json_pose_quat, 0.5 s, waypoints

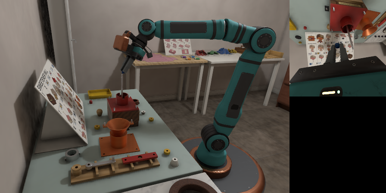R 567 -207 244, 59 9 -80, -16 99 -1, 14. Base. Camera 957 650 506, -47 -79 -39, -87 50 4
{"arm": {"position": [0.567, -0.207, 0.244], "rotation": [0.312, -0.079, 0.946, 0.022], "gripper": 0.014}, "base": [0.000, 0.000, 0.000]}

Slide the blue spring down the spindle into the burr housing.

{"arm": {"position": [0.582, -0.152, 0.267], "rotation": [0.315, -0.074, 0.946, 0.025], "gripper": 0.006}}
